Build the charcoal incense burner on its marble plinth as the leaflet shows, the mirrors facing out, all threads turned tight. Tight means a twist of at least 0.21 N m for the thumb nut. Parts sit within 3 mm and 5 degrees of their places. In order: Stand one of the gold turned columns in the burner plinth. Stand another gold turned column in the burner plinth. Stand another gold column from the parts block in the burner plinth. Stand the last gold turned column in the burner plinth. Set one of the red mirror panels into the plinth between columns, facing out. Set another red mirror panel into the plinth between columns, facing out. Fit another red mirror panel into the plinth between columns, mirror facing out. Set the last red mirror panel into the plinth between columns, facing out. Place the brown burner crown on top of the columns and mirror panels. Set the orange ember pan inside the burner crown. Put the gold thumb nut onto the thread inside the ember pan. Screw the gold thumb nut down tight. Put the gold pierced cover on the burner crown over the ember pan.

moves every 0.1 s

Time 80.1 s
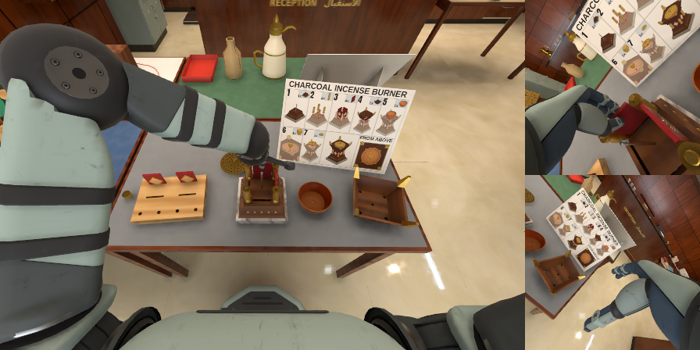C556 R618559293500600501500499600081t513489603i520589604m505590605r491534555e562501253 L499624344500600500493500400001t512469604i519455605m503456604r492464547e456527293 E500555

hold
L499500499
L499501499
L499502499t500483493
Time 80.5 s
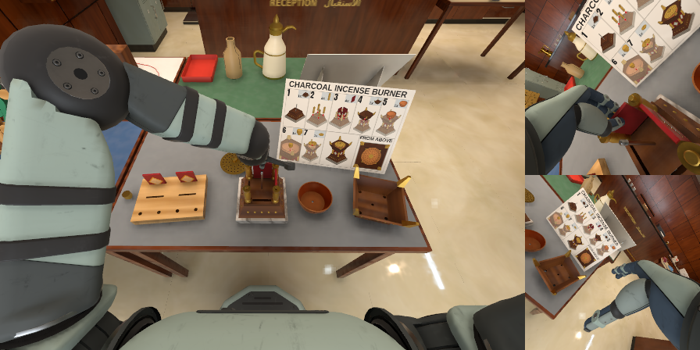C556 R618559293500600501500499600081t513489603i520589604m505590605r491534555e562501253 L499625344500600500493500400001t512469604i519455605m503456604r492464547e456528293 E500555

L499502499
L499502499
L499503499
L500504499
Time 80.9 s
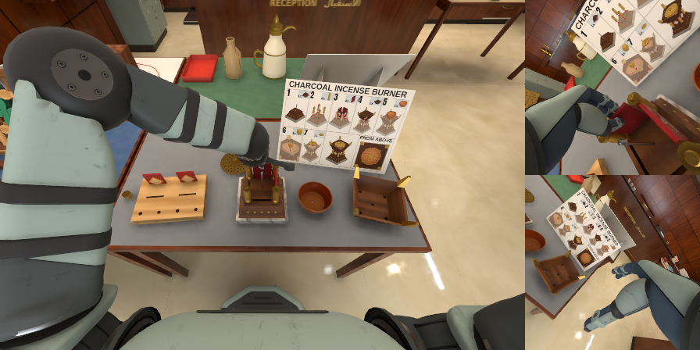C556 R618559293500600501500499600081t513489603i520589604m505590605r491534555e562501254 L499625345500600500493500400001t511469604i519455605m503456604r492464547e456528294 E500555

L499499499
L500499499
hold
hold
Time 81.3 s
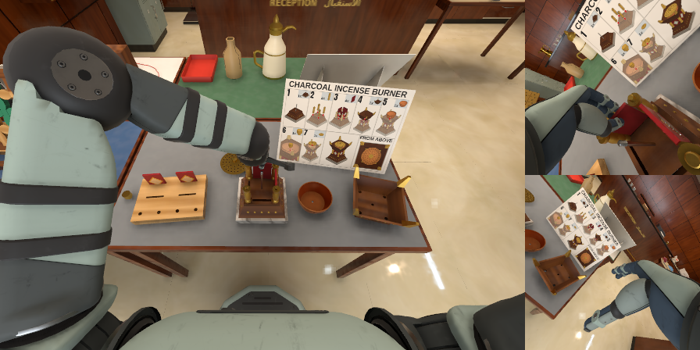C556 R618559294500600501500499600081t513489603i520589604m505590605r491534555e562501253 L499625345500600500493500400001t511469604i519455605m503456604r492464547e456528294 E500555

hold
hold
hold
L499498499
L499496498
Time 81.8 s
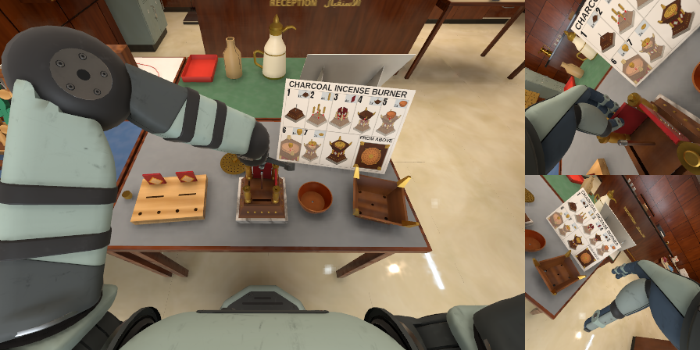C556 R618559293500600501500499600081t513489603i520589604m505590605r491534555e562501253 L499625344500600500493500400001t511469604i519455605m503456604r492464547e456528294 E500555

L499495499500499499500
hold
L499499500500499499500
hold
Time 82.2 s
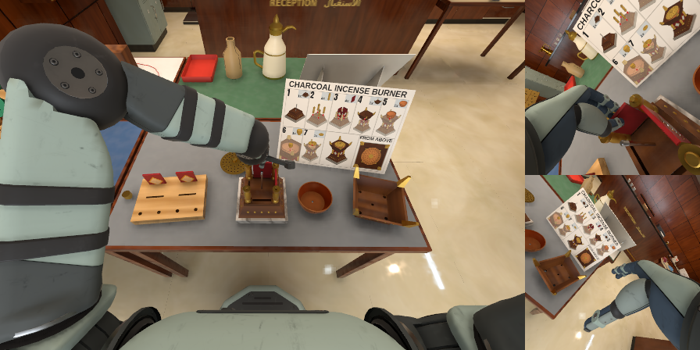C556 R618559293500600501500499600081t513489603i520589604m505590605r491534555e562501253 L499624345501600500494500400001t511469604i519455605m503456604r492464547e456527293 E500555

hold
hold
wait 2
L498499498
hold
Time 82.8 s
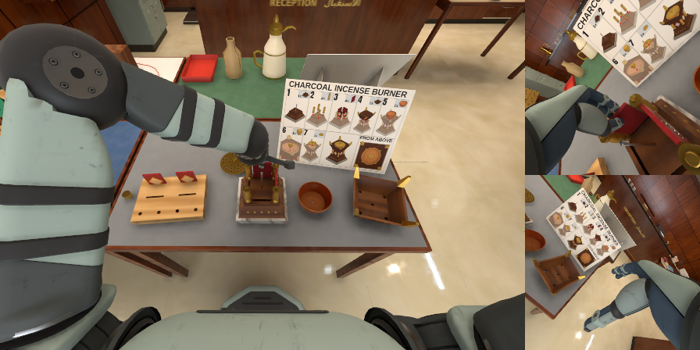C556 R618559293500600501500499600081t513489603i520589604m505590605r491534555e562501253 L499624344502600500494500400001t511469604i519455605m503456604r492464547e456527293 E500555

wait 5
Li498509496
L498500499
L498501499
L499502499
L499503499
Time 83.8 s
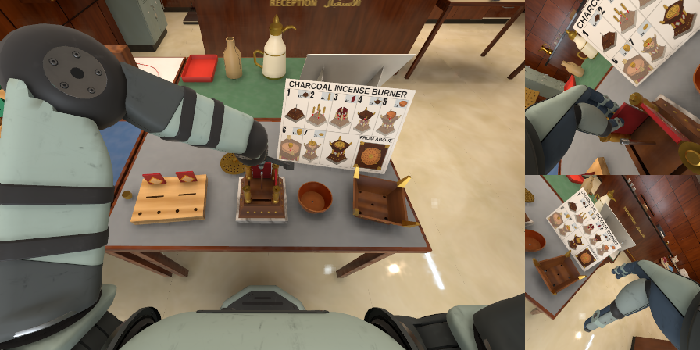C556 R618559293500600501500499600081t513489603i520589604m505590605r491534555e562501253 L499625344502600499494500400001t511469604i519455605m503456604r492464547e456528294 E500555

L499503499
L499503499
L499503499
L499503499
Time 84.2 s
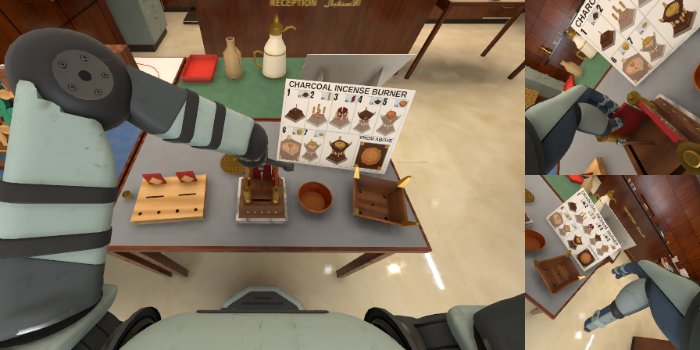C556 R618559293500600501500499600081t513489603i520589604m505590605r491534555e562501253 L499626344502600500494500400001t511469604i519455605m503456604r492464547e456529294 E500555

L499503499
L499503499
L499503499
hold
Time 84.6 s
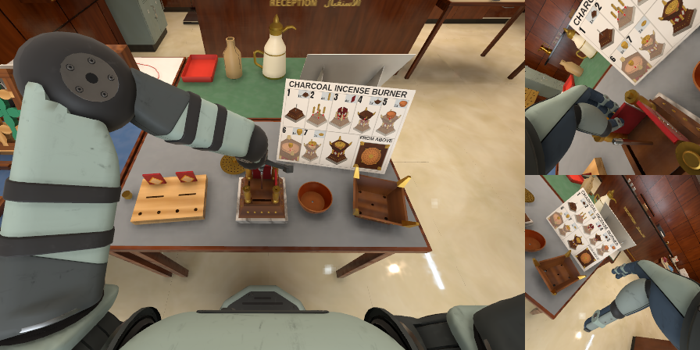C556 R618559293500600501500499600081t513489603i520589604m505590605r491534555e562501253 L499628344502600500494500400001t511469604i519455605m503456604r492464547e456530295 E500555

hold
L499500499t501486495i499508497m501508496
Lt500494498i500503499m501503498
Lt500501500i500499500m499500500
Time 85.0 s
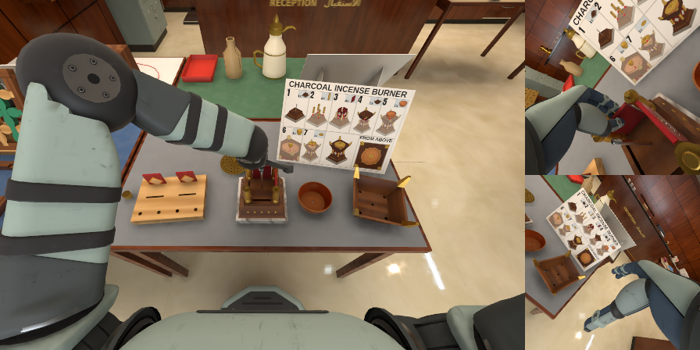C556 R618559293500600501500499600081t513489603i520589604m505590605r491534555e562501253 L499628344502600500494500400002t511469604i520455605m504455604r492464547e456530295 E500555

Lm499499500
Li499499500m499499500
Lt500500499i500499500m500499500
Lt500502500i500498500m500498500
Lt500503500i500496500m500496500
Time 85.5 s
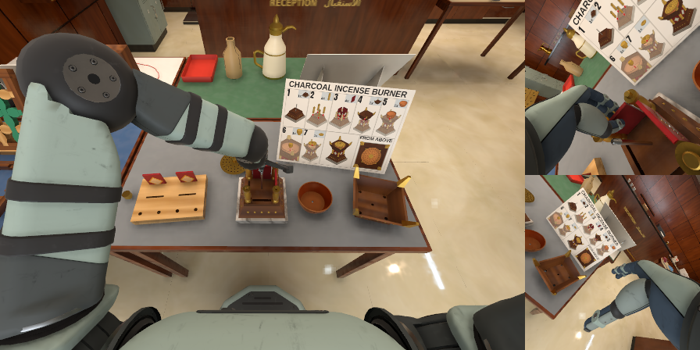C556 R618559293500600501500499600081t513489603i520589604m505590605r491534555e562501253 L499628344501600500494500400005t511471604i519453605m503454604r492464547e456530295 E500555

Li500497500m500497500
Li500497500m501497500r500501503
L499498499t501501500i501498500m501497501r500501504
L499490499i501498500m501497501r500501504
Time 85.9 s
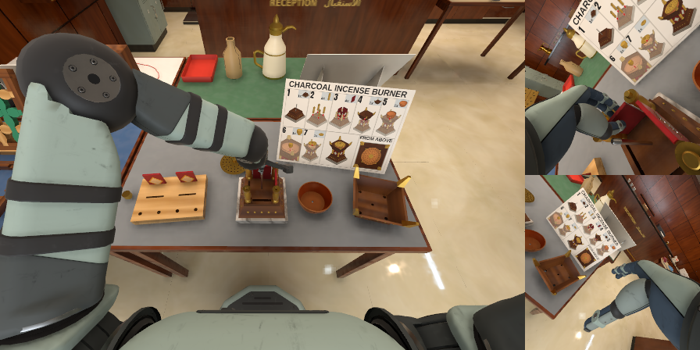C556 R618559293500600501500499600081t513489603i520589604m505590605r491534555e562501253 L499628344501600500494500400012t511474604i519449605m504450604r492465549e456530295 E500555

L498479499m501498501r500501505
L483471500500499500500r500501504
L463470502501498500500t501502500i500498500m501498500r500501504
L446485504501497500500t500503500i500497500m501497500
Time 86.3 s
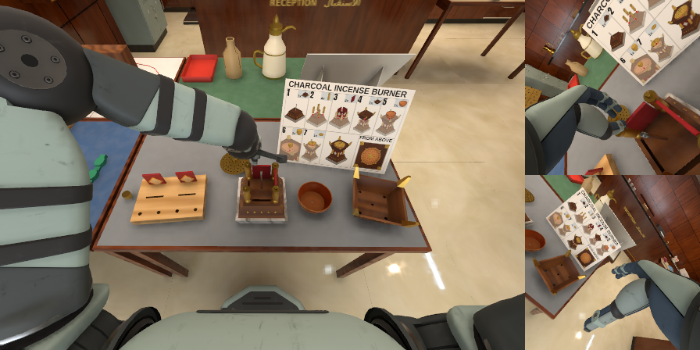C556 R618559293500600501500499600081t513489603i520589604m505590605r491534555e562501253 L492618345501600500496500400014t512474604i520448605m505448605r492466554e448523290 E500555

L436505504500496501500t500502501i500498500
L432516505500495501500t500503500i500497500m500497500
L432518505500495501500e450513499
L432518504500496500500t500502500e449515496
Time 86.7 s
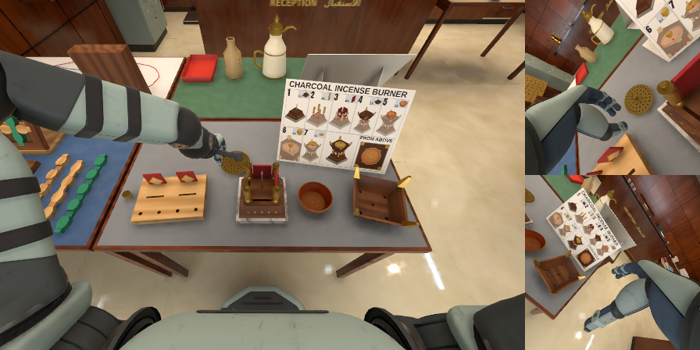C556 R618559293500600501500499600081t513489603i520589604m505590605r491534555e563501253 L465622347501600500502500400020t512477604i520444605m505444605r492466555e429525289 E500555

L432518504500496500500e452516492
L437521504500496501500e459519493
L446526503500496501500
L465525502
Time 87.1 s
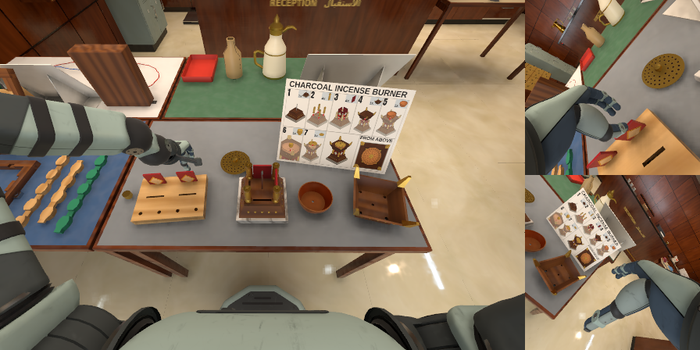C556 R618559293500600501500499600081t513489603i520589604m505590605r491534555e563501254 L439632349500600500508500400022t512478604i520444605m505444605r492466555e411532286 E500555

L484521501
L496512500
L500504499
hold
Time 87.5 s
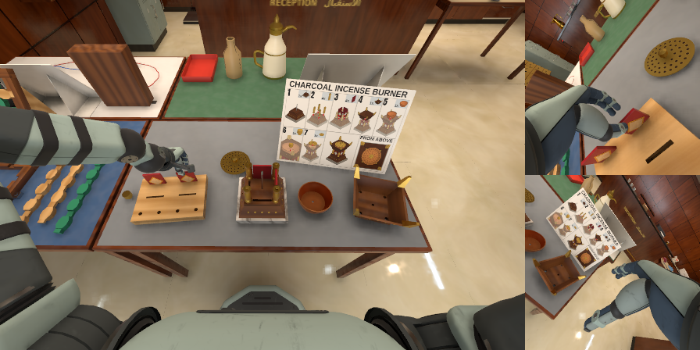C556 R618559293500600501500499600081t513489603i520589604m505590605r491534555e563501253 L434638349500600500508500400022t512478604i520444605m505444605r492466555e409536287 E500555

L500499499
hold
hold
hold
L501499500
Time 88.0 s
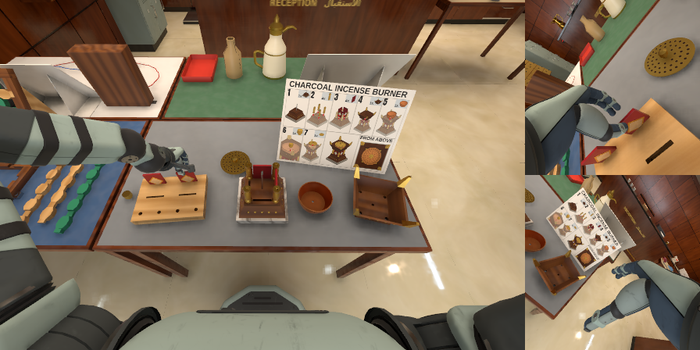C556 R618559293500600501500499600081t513489603i520589604m505590605r491534555e563501253 L435638349500600500508500400022t512478604i520444605m505444605r492466555e409536287 E500555

hold
hold
hold
L497507499t501499500
L494514499t501494499i500502500m500502500r500500499
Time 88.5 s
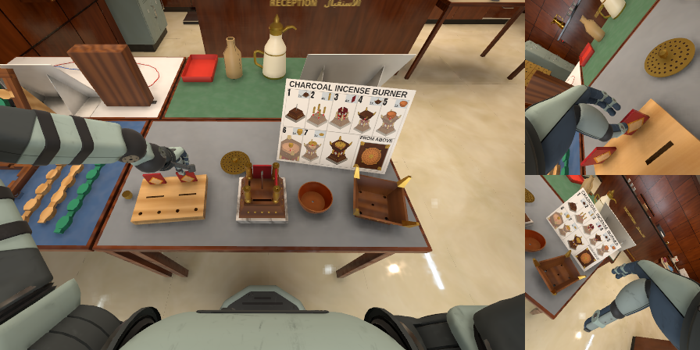C556 R618559293500600501500499600081t513489603i520589604m505590605r491534555e563501253 L434639349500600500508500400022t512478604i520444605m505444605r492466555e409537288 E500555

L495517499500499500500t500499500i500501500m500501500r500499500
L498514499t500497500i500504500m500504500r500499500
L500508499t500494499i499503499m500503499
Lt500501500i500501500m500501500r500501500
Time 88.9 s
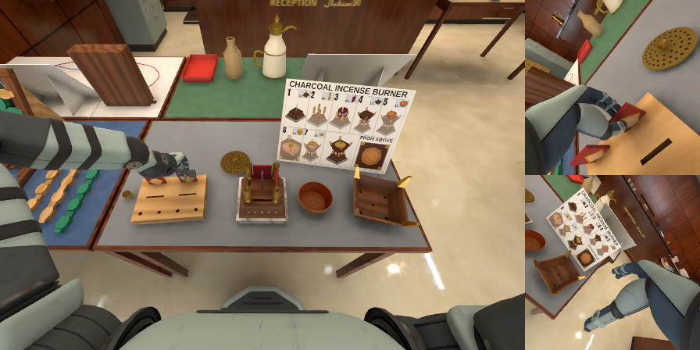C556 R618559293500600501500499600081t513489603i520589604m505590605r491534555e563501253 L433645349500600500509500400015t513474604i520447605m505447605r492466555e409541290 E500555

Lt500499500i500501500m500501500r500501500
Lt500495499i500503500m500503500r500500498
Lt500501501i500500501m500500501r499500500
Lt500499500i500503500m500503500r500500501
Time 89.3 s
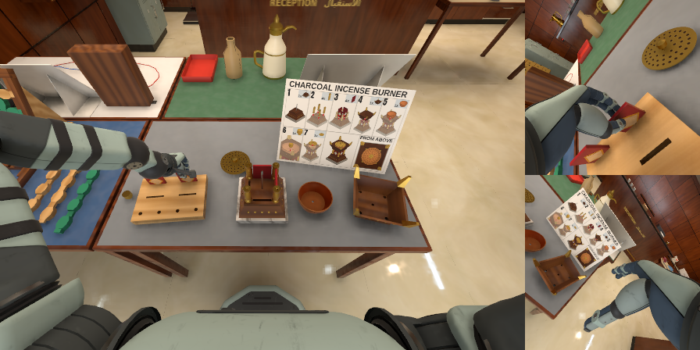C556 R618559293500600501500499600081t513489603i520589604m505590605r491534555e563501253 L433645349500600500509500400010t513471604i520449605m505449605r492466554e409541290 E500555

Lt500499501i500504500m500504500r500500501
Lt500497500i500506500m500505500
Lt500496500i500505500m500504500
Lt500496500i500505500m500505500
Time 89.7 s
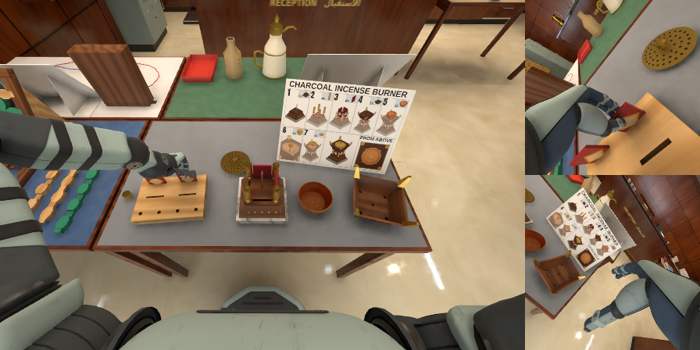C556 R618559293500600501500499600081t513489603i520589604m505590605r491534555e563501253 L433645349500600500509500400005t513470604i520453606m505453605r492466555e409541290 E500555

Lt500499500i500505500m500505500
Li500502500m500501500
Lt501490497i499505498m500503498r500500499
Lt502481493i498507496m499506496r500500497
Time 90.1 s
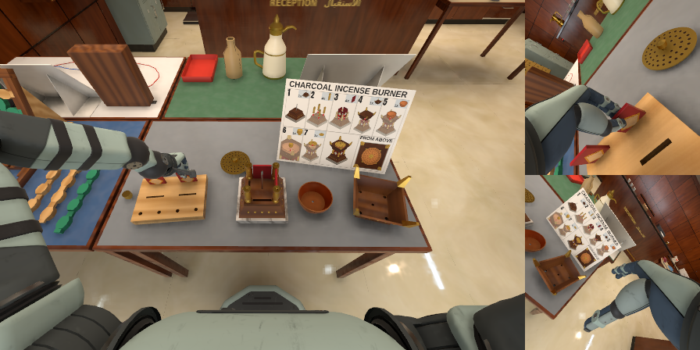C556 R618559293500600501500499600081t513489603i520589604m505590605r491534555e563501253 L433645349500600500509500400003t513471605i520455606m505455605r492466555e409541290 E500555

Lt502477490i497509495m499508495
Lt502479491i497510495
Li497512495m500510495r500500498
Lr500500498
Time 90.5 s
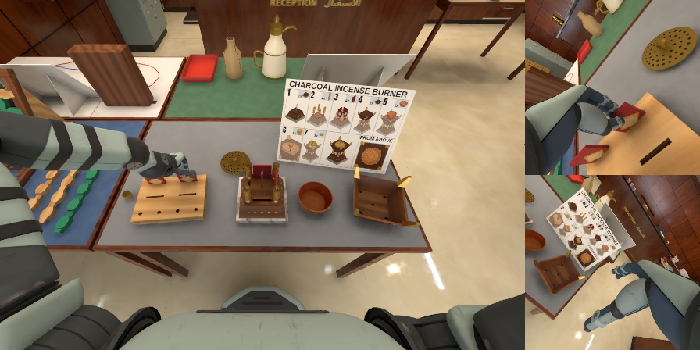C556 R618559293500600501500499600081t513489603i520589604m505590605r491534555e563501253 L433645349500600500509500400001t512468604i519455605m505454605r492466552e409541290 E500555

Lr500500498
hold
L500498499r500500498
L500490499
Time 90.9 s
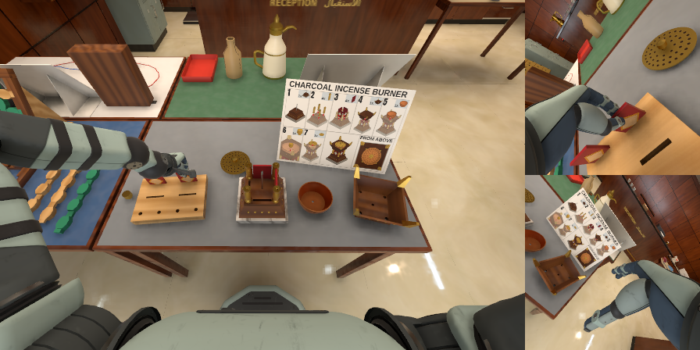C556 R618559293500600501500499600081t513489603i520589604m505590605r491534555e563501253 L433644349500600500509500400001t513468604i519455605m507455605r492466550e409541290 E500555

L500480498
L503475497i499511495m497510495r500499498
L510474494
L524469488500501500500
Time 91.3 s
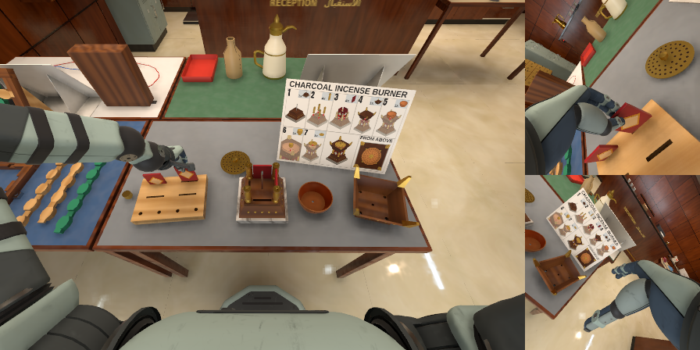C556 R618559293500600501500499600081t513489603i520589604m505590605r491534555e563501253 L436634348500600500509500400000t512468604i521456605m505455605r492465548e410534286 E500555

L539463482500502500500
L547461478500502500500t504479491i496509496r500499499
L550462476500502500500
L550464475500502500500
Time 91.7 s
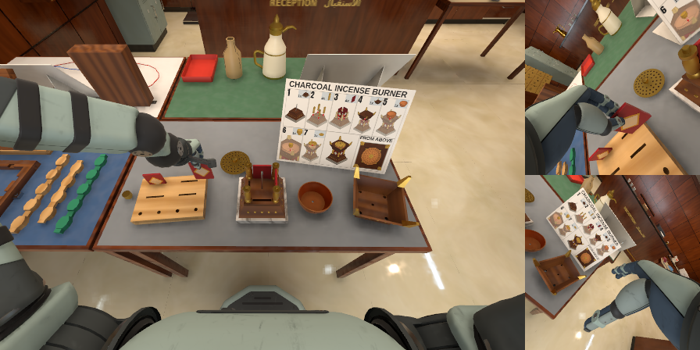C556 R618559293500600501500499600081t513489603i520589604m505590605r491534555e562501253 L456618339500600500506500400001t512468604i519455605m505455605r492464547e420521282 E500555

L549464476500502500500e533474486
L549464476499503500500
L549463476
L549463476500502500500
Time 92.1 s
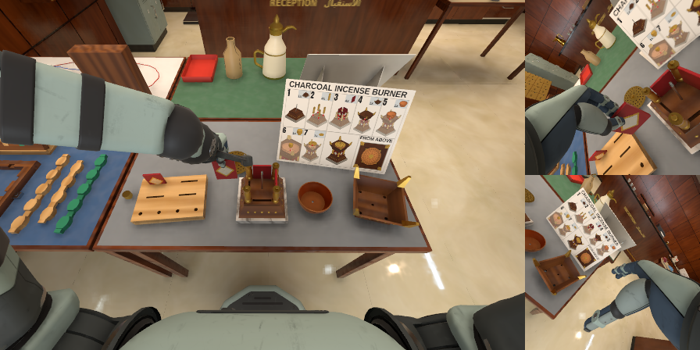C556 R618559293500600501500499600081t513489603i520589604m505590605r491534555e563501254 L477603329500600500503500400001t513468604i519455605m505455605r492464547e435510274 E500555

L550465476500502500500
L549473476500502500500
L547486477500502499500e526498497
L531517485e523510518
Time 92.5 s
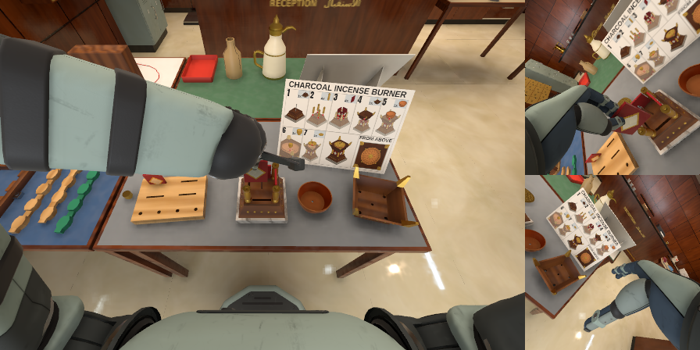C555 R618559294500600501500499600081t513489603i520589604m505590605r491534555e562501254 L497594321500600501500501400001t513468604i519455605m505455605r492464547e448505267 E500555

L512548494499501499500
L501560499
L499555499
L499540498
